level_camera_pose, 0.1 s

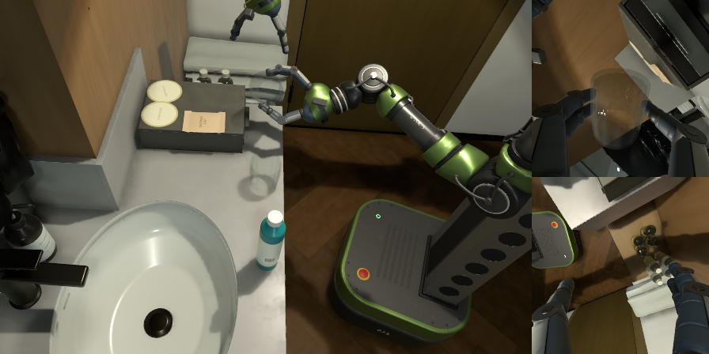R 38 639 937, 0 100 0, -93 0 37, 126, tips 0 -75 146, 12 74 147, -12 74 147. L 57 610 704, -98 -7 19, -19 67 -72, 58, tips 0 36 144, 12 -40 147, -12 -41 146. Camera 764, 7 80 60, 100 -8 0
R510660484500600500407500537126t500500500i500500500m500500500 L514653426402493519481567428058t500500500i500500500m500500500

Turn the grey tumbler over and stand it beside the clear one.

R509660484 L517661426403487519478532408044t500465488i500530493m500530493
